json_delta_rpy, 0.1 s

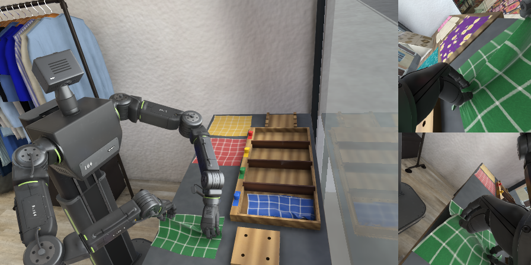R 381 -13 67, 0 0 -100, -25 97 0, 2, tips 13 39 102, 18 51 104, 3 55 105, -11 51 102, -23 52 92. L 544 28 13, 0 -1 -100, -24 97 -1, 2, tips 13 -26 104, 19 -38 104, 4 -43 104, -10 -38 103, -23 -40 92. Base. Camera 969 -535 844, -50 72 -49, 86 49 -15

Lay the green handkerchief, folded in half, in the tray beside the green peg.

{"right": {"grip": 0.01}, "left": {"position": {"x": -0.1, "y": -0.4, "z": 1.7}, "grip": 0.00}}
